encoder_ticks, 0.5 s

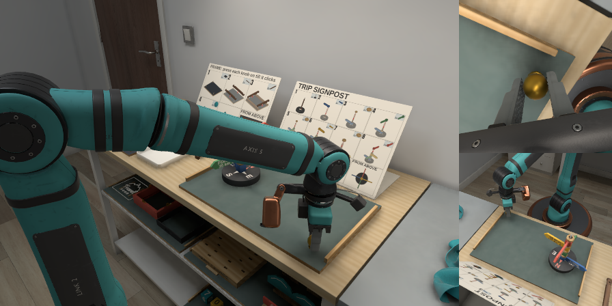R joints 13 -8 122 0 66 -152, 536 -109 49, 0 0 -100, -66 -75 0, 30. Camera 39 -519 624, 47 75 -47, 83 -55 -3
2195,1961,3431,2047,2799,323,30

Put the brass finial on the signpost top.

2032,1942,3358,2048,2893,277,17
